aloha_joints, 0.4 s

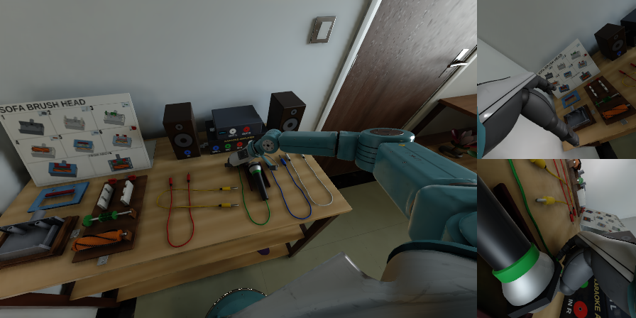R joints 72 48 -86 87 84 -28 -58, 589 -205 0, 47 -7 -88, 16 99 0, 10, tips 17 29 107, 17 65 108, 7 44 74. L joints 102 73 -39 113 88 -109 36, 418 379 418, 0 0 -100, -100 0 0, 96, tips 15 12 123, 21 -106 124, 4 -106 125. Torso joints 256. Base. Head -23 47. Camera 162 -31 531, 63 -27 -73, -39 -92 0
[1.781, 1.277, -0.685, 1.980, 1.532, -1.908, 0.620, 1.00, 0.015, 0.012, 0.123, 0.021, -0.106, 0.124, 0.004, -0.106, 0.125, 1.250, 0.843, -1.496, 1.516, 1.467, -0.487, -1.020, 0.10, 0.017, 0.029, 0.107, 0.017, 0.065, 0.108, 0.007, 0.044, 0.074, 0.256, 0.000, 0.000, 0.000, -0.405, 0.821]

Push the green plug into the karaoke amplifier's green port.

[1.782, 1.276, -0.685, 1.980, 1.532, -1.909, 0.621, 1.00, 0.015, 0.012, 0.123, 0.021, -0.106, 0.124, 0.004, -0.106, 0.125, 1.247, 0.842, -1.496, 1.513, 1.469, -0.486, -1.024, 0.03, 0.017, 0.032, 0.106, 0.019, 0.058, 0.108, 0.006, 0.044, 0.073, 0.256, 0.000, 0.000, 0.000, -0.402, 0.820]
